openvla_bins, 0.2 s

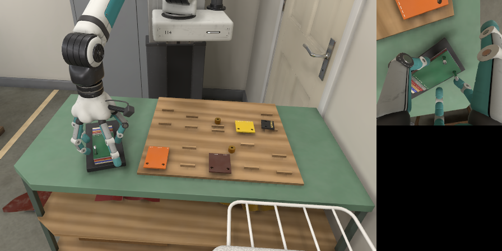R -235 43 772, -2 82 57, -95 15 -26, 70, tips 0 -44 146, 108 -35 133, 25 34 146, -25 34 147, -109 -35 132. Base. Camera 540, 3 -82 -57

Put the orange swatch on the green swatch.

128 128 128 128 128 128 119 128 128 128 130 127 127 128 128 128 128 128 128 128 128 128 128 128 128
